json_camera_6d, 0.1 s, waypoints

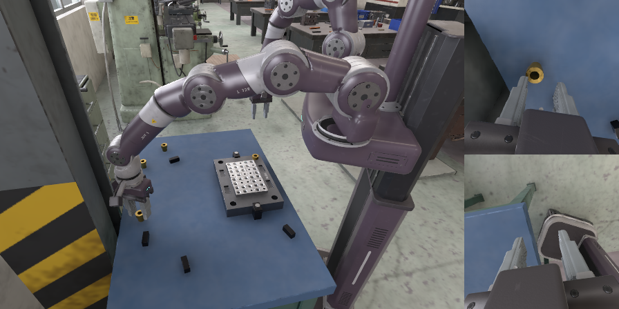R 129 -186 1240, -2 82 58, 98 -11 18, 48. L -277 173 785, -1 82 58, 96 17 -21, 39. Base. Camera 649, 2 -82 -58
{"right": {"position": [0.129, -0.186, 1.240], "rotation": [-0.212, -0.568, 0.795, 0.977, -0.111, 0.182], "gripper": 0.048}, "left": {"position": [-0.277, 0.173, 0.785], "rotation": [0.272, -0.552, 0.788, 0.962, 0.168, -0.214], "gripper": 0.039}, "base": [0.000, 0.000, 0.000]}

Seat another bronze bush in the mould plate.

{"right": {"position": [0.128, -0.187, 1.241], "rotation": [-0.204, -0.569, 0.796, 0.979, -0.106, 0.175], "gripper": 0.048}, "left": {"position": [-0.278, 0.173, 0.785], "rotation": [0.272, -0.552, 0.788, 0.962, 0.168, -0.214], "gripper": 0.038}, "base": [0.000, 0.000, -0.001]}
